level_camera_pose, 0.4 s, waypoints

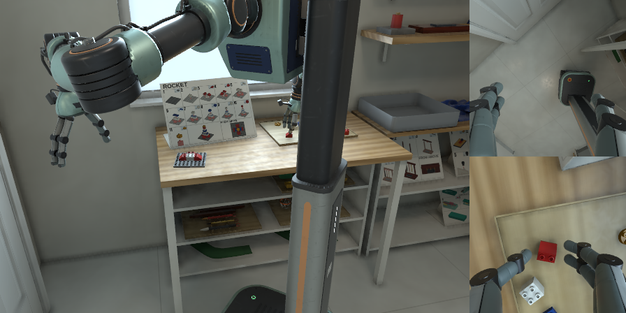R 249 666 1703, -19 98 2, -13 -5 99, 47, tips 0 -32 145, 12 32 147, -12 32 146. L -370 381 854, 0 100 0, 47 0 88, 126, tips 0 75 145, 12 -74 147, -12 -74 147. Base. Camera 717, 0 43 90, 100 1 0
R562666676481598502487495599047t500500500i500500500m500500500 L408595464500600500547500588126t500500500i500500500m500500500 B500500500

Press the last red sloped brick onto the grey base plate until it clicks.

R563671676481598502487495599024t500515498i500486498m500487499
